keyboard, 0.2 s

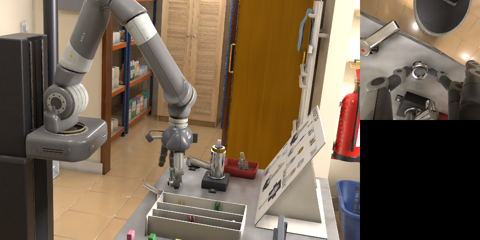R 18 580 1387, 0 100 0, -16 0 99, 42, tips 0 -35 175, 30 114 166, 0 31 177, -30 114 166. Camera 604, 2 27 96, 100 -6 0

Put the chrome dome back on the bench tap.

> x15 index 0 -4 3 ring 0 -5 3
